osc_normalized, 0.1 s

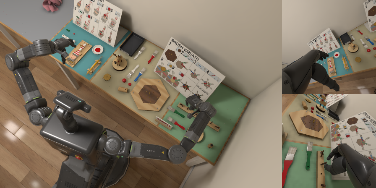R 484 -543 76, 0 0 -100, 68 74 0, 5, tips 15 32 124, 16 62 125, 7 44 74, -10 40 66, -22 39 59. L 418 200 371, 0 0 -100, -100 0 0, 96, tips 15 12 123, 21 -106 124, 4 -106 125, -13 -107 122, -28 -104 102. Base. Camera -53 -426 1419, 35 14 -93, 37 -93 0

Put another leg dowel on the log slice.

[0.005, 0.001, -0.012, 0.000, 0.000, 0.000, 0.89, 0.000, 0.000, 0.000, 0.000, 0.000, 0.000, 0.000, 0.000, 0.000, 0.000, 0.000, 0.000, 0.000, 0.000, 0.000, 0.000, 0.000, 0.000, 0.000, 0.000, 0.000, -1.00, 0.000, 0.000, 0.000, 0.000, 0.000, 0.000, 0.000, 0.000, 0.000, 0.000, 0.000, 0.000, 0.000, 0.000, 0.000, 0.000, 0.000, 0.000]
